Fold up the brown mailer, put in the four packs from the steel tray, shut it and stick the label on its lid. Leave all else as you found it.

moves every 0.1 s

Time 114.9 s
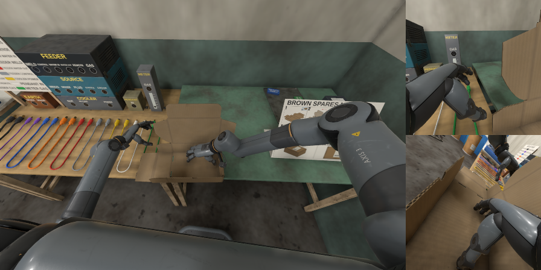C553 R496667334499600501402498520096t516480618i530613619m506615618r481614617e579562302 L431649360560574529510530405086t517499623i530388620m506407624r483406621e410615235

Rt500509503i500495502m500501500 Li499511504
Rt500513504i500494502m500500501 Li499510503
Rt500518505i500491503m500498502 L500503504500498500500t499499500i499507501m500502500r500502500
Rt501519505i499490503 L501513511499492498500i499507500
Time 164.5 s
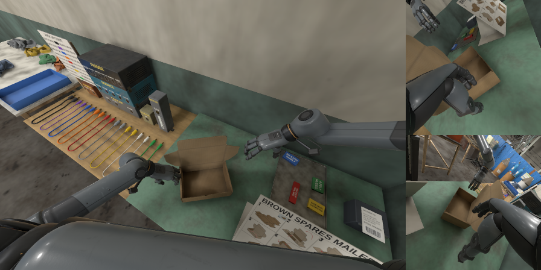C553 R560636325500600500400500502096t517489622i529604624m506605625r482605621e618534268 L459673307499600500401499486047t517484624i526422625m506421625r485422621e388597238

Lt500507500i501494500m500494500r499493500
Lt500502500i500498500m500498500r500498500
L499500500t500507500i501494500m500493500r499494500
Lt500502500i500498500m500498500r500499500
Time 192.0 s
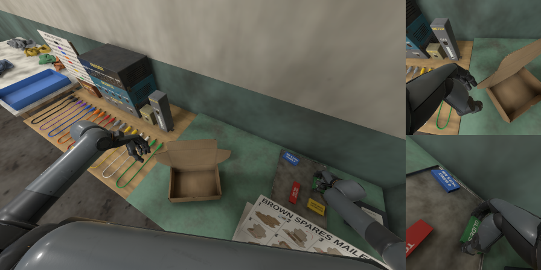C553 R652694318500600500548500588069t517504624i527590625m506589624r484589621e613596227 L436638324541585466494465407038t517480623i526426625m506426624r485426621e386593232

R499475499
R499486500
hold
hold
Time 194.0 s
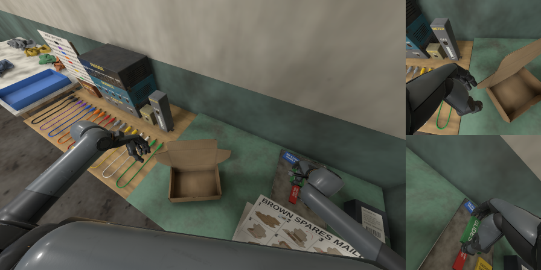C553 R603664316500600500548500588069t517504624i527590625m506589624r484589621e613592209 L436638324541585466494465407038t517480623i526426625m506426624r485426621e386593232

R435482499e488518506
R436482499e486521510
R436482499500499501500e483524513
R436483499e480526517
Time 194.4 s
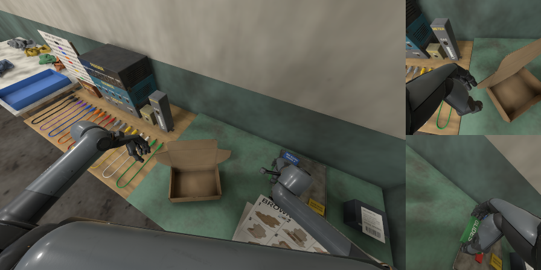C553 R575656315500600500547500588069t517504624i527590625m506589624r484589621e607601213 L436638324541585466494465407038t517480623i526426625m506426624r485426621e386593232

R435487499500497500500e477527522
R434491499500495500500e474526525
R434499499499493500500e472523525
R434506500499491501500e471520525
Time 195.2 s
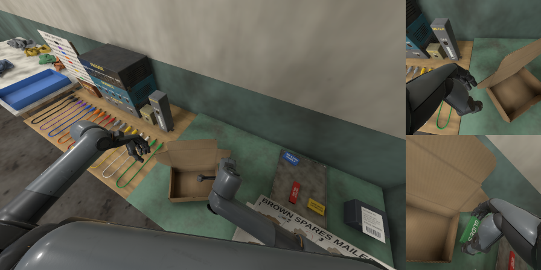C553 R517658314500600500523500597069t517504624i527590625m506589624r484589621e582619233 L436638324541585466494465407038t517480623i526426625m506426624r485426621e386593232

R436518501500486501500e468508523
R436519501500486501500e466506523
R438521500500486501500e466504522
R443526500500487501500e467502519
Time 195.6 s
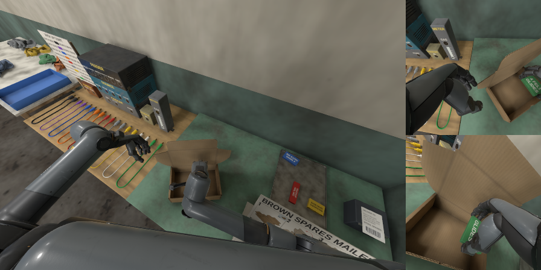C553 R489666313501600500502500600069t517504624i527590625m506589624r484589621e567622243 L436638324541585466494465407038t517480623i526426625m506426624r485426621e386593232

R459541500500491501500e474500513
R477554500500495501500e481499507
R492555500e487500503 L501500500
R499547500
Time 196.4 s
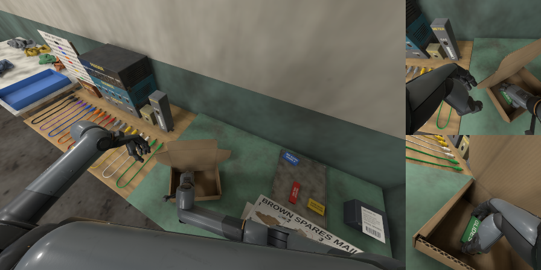C553 R477697313500600500493500600070t516503624i528590625m506590625r484589621e554622248 L436638324541585466494465407038t517480623i526426625m506426624r485426621e386593232

Rt500499500i500501500m500501500r500502500
Rt500499500i500502500m500502500r500502500
Rt500499500i500502500m500502500r500503500
Rt500495500i500505500m500506500r499507500
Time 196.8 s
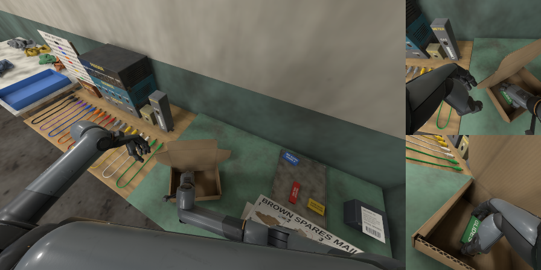C553 R477697313500600500493500600075t516501623i528592625m506592625r483592621e555622248 L436638324541585466494465407038t517480623i526426625m506426624r485426621e386593232

Rt500491500i501509500m500510500r499510500
R500500499m500508500
hold
R500492500t501499500
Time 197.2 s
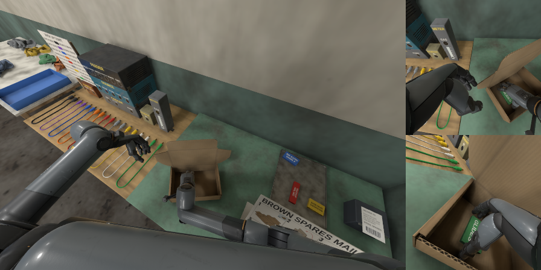C553 R477697313500600500493500600093t516492623i529601625m506601625r483601621e555622248 L436638324541585466494465407038t517480623i526426625m506426624r485426621e386593232

R500473500
R501455500500499500500e514500500
R504443500499498500500e517499501
R514440499498494499500t500501500i500499500r500498500e523498501
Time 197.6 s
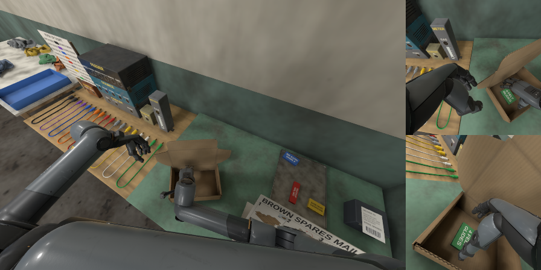C553 R478680313499600500492500600093t517492623i529601625m506601625r483601621e560622247 L436638324541585466494465407038t517480623i526426625m506426624r485426621e386593232

R533449498497487497500t500506501i500496501m500498500e540494501
R549460497495480496500t500502500i500499500m500499500e555488503
R559468497494476496500t500507501i500496500m500497500e563480503
R563471497494475496500t500498500i500500499m500499500e566471503
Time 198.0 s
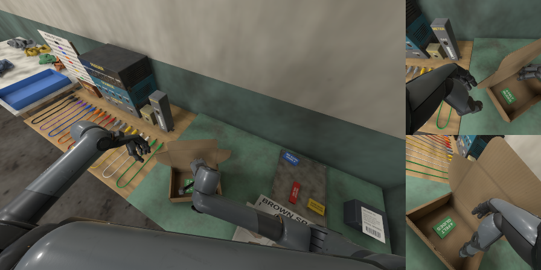C553 R497661312505600495466506594086t517496624i528598625m506600625r483600621e582617248 L436638324541585466494465407038t517480623i526426625m506426624r485426621e386593232

R563473496494474496500
R562473495493474495500i500502500
R561473495493474495500
R561473496494474496500
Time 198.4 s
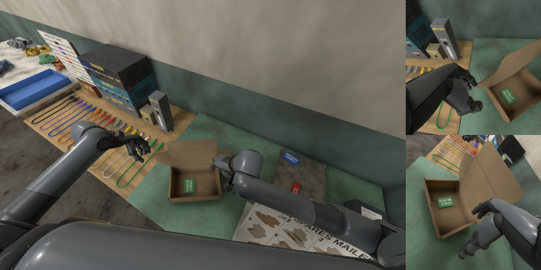C553 R524649310514599490433517573089t517494624i528599625m506599625r483600621e609598248 L436638324541585466494465407038t517480623i526426625m506426624r485426621e386593232

R562473496494474496500
R564477494494477497500
R566486492495482498500
R567498489497487500500
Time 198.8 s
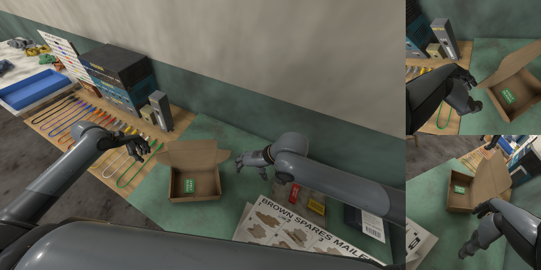C553 R551640307522597490414524545089t517494624i528599625m506599625r483600621e625570242 L436638324541585466494465407038t517480623i526426625m506426624r485426621e386593232

R566510487499494502500
R565519486501500503500
R564525485502503504500
R562527485502504505500
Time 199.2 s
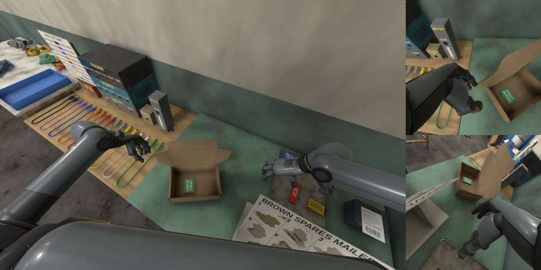C553 R579647302518598492411519542089t517494624i528599625m506599625r483600621e629550230 L436638324541585466494465407038t517480623i526426625m506426624r485426621e386593232

R561528485502505505500
R561528485502505505500
R561528484503505505500
R561528484503505505500
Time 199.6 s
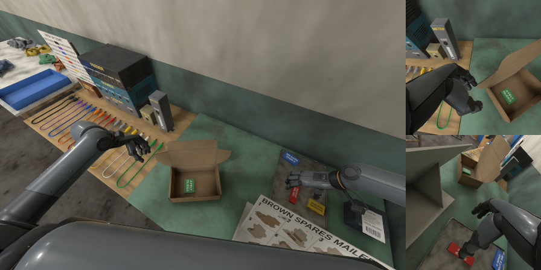C553 R606660296509599495414510550089t517494624i528599625m506599625r483600621e628547226 L436638324541585466494465407038t517480623i526426625m506426624r485426621e386593232

R560528483502504505500
R559529484502504505500
R557532485503504504500e497541500
R546535487502504503500e494543504
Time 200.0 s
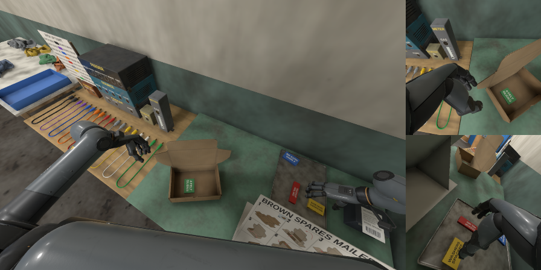C553 R632673290501600499417501555088t517494624i528599625m506599625r483600621e628561224 L436638324541585466494465406038t517480623i526426625m506426624r485426621e386593232

R526536493e492541508
R509531497
R501516500500500499500
hold
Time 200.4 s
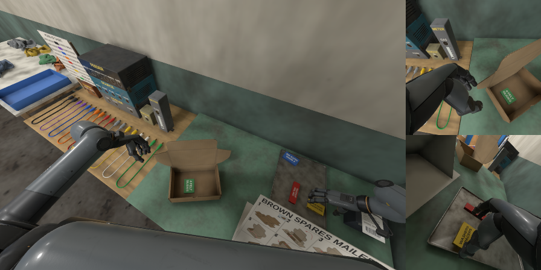C553 R638685288499600500418499557088t517494624i528599625m506599625r483600621e624575227 L436638324541585466494465407038t517480623i526426625m506426624r485426621e386593232

hold
hold
R499514503
R498526505
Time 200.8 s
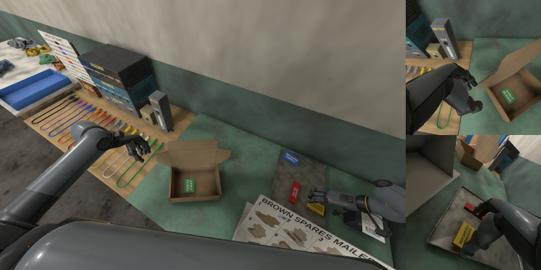C553 R638687288500600500418500557089t517494624i528599625m506599625r483600621e624577228 L436638324541585466494465406038t517480623i526426625m506426624r485426621e386593232

R497525504
R499517502
R500509499
R500503499
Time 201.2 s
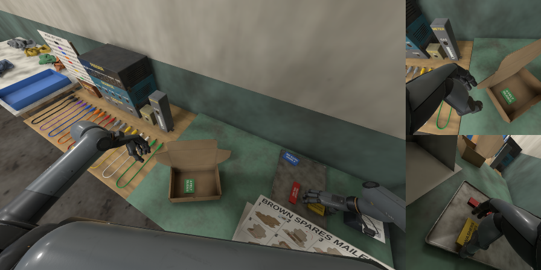C553 R638695289499600500418500557088t517494624i528599625m506599625r483600621e620585231 L436638324541585466494465407038t517480623i526426625m506426624r485426621e386593232

R499501500
R496502502
R495503503
R495504504
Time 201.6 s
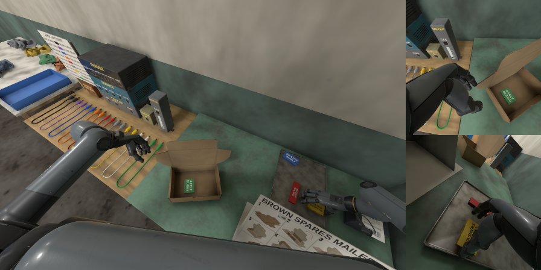C553 R636696290500600500418500557089t517494624i528599625m506599625r483600621e620585232 L436638324541585466494465407038t517480623i526426625m506426624r485426621e386593232

R495504504
R494504504
R495505504t499504500
R496506503t500506501
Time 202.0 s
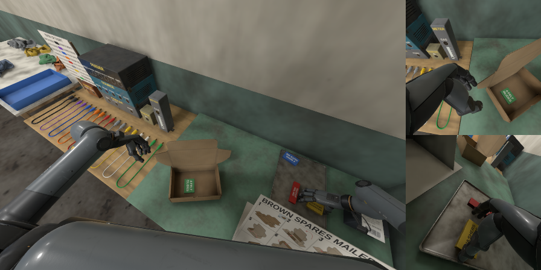C553 R635697292501600499418501557095t517487622i528599625m506599625r483600621e620586233 L436638324541585466494465406038t517480623i526426625m506426624r485426621e386593232

R497506502t499510502
Rt500506502i500496500m500495500r501494500
Rt500511502m500494500 L501500501
Rt500513502i500496499r501494500
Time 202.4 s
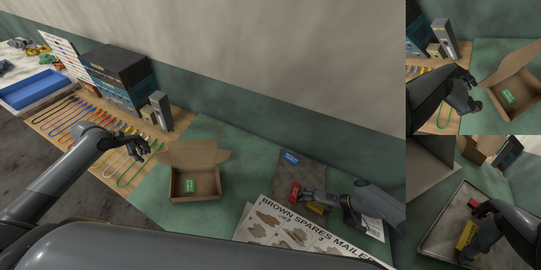C553 R635697292501600500418501557095t517485621i528596625m506597624r483595621e620586233 L436638325541585466494465406038t517480623i526426625m506426624r485426621e387593232

Rt500506502i500496500m500494501r501494500
Rt499510502i500495500m500494501r501494500
Ri499494500m500495501r501494500
Rt500503501m500495501r500495500
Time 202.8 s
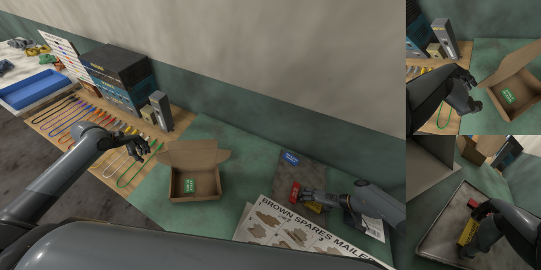C553 R634697292500600500418500557078t517495623i528590625m506590624r484588621e620586233 L436638324541585466494465406038t517480623i526426625m506426624r485426621e387593232

Ri500495500m500495501r500495500
R501504498i499494500m500495501r500495500
Rm500495501r500495500
Ri499495500r500495500
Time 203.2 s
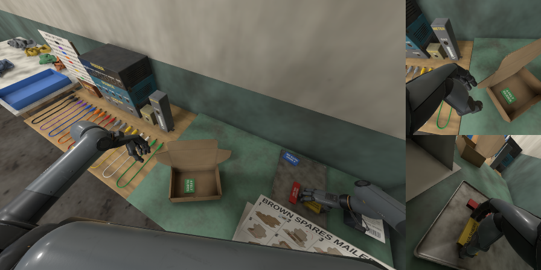C553 R634697292499600501418499557075t517494624i527584625m506588624r484582621e620587233 L436638324541585466494465407038t517480623i526426625m506426624r485426621e387593232

Ri499495500m500495500r500495500
Ri500495500r500495500
Ri500495500r500495500
Rm500495500r500501500
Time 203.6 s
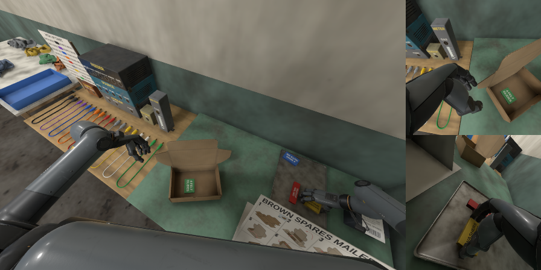C553 R634697292499600501418499557072t517494624i527581625m506585624r485577621e620587233 L436638324541585466494465407038t517480623i526426625m506426624r485426621e387593232

hold
Ri500495500m500495500
Rm500496500
Ri500499500m500495500
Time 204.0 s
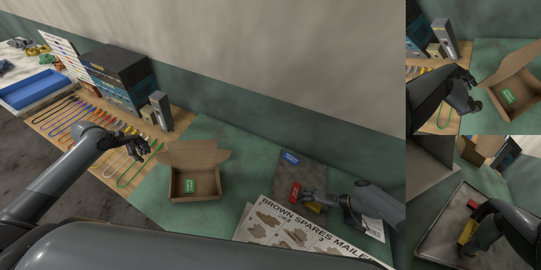C553 R634697292499600501418499557070t517494624i527580625m506580624r485578621e620587233 L436638324541585466494465407038t517480623i526426625m506426624r485426621e387593232

Rm500496500
Rt500503501i500498500m500500501
Rt500511502i500494500m500499500r500499500
Rt500518502i499490499m500497499r500498500
R501505499t500519502i499489499m500495499
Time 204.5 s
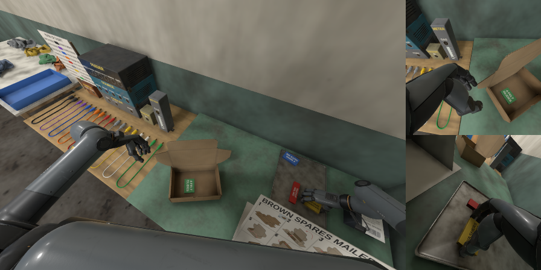C553 R634697292499600501418499557066t517497624i527580625m506579624r485578621e620587233 L436638324541585466494465406038t517480623i526426625m506426624r485426621e387593232

R501500499i499488499m500494499r500497500
R502491499i499489499
R501480500e511479492
R500472500
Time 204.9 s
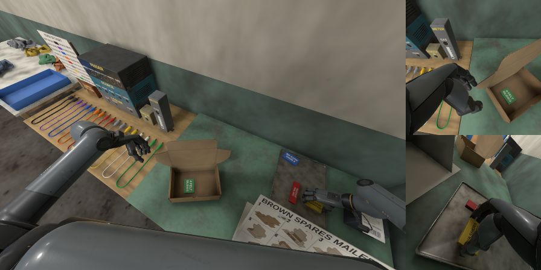C553 R634693292500600500418500557065t517497624i527579625m506579624r485578621e621582230 L436638324541585466494465407038t517480623i526426625m506426624r485426621e386593232

R499477499
R499488500
hold
hold
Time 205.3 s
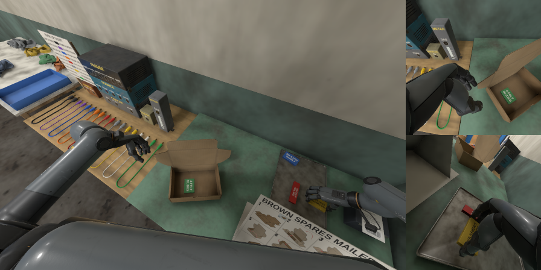C553 R634687292500600500418500557065t517497624i527579625m506579624r485578621e624577228 L436638324541585466494465407038t517480623i526426625m506426624r485426621e386593232

hold
hold
R496481501
R489463503499499499500
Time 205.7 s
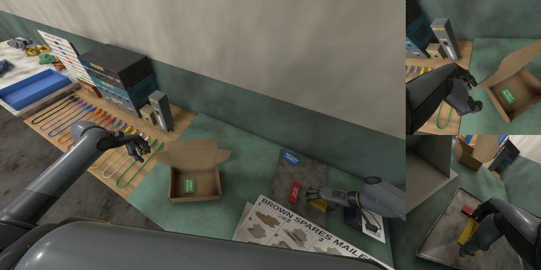C553 R633684292500600500418500557065t517497624i527579625m506579624r485578621e625574227 L436638324541585466494465407038t517480623i526426625m506426624r485426621e386593232

R472459506498497497500
R453464510498496496500e508452501
R444467512498496495500e505456505
R441468513497495495500
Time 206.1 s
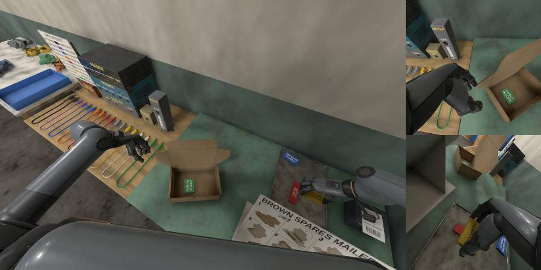C553 R616668296506600497415507553065t517497624i527579625m506579624r485578621e628554227 L436638324541585466494465407038t517480623i526426625m506426624r485426621e386593232

R441470513497495496500
R441470513497495496500
R441470512497496496500
R441469513498496495500t502517502
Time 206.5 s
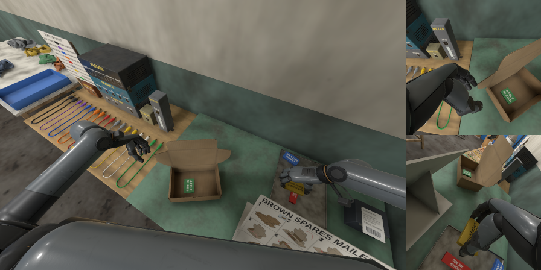C553 R590654301514599493412515546065t517497624i527579625m506579624r485578621e629547230 L436638324541585466494465407038t517480623i526426625m506426624r485426621e386593232

R441470513498495495500
R441471514498496496500
R440476514498500496500
R438483514499504497500
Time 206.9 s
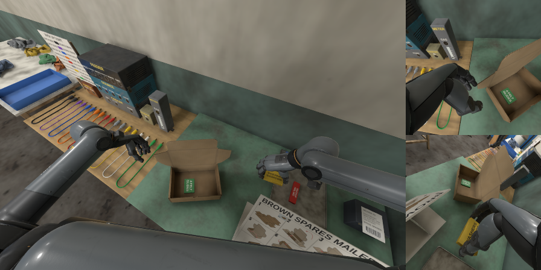C553 R565642306521597490412523541065t518497624i527579625m506579624r485577621e628558237 L436638324541585466494465407038t517480623i526426625m506426624r485426621e386593232

R438496512502512500500
R439510510504519502500
R443520507505524503500
R448526506506526504500
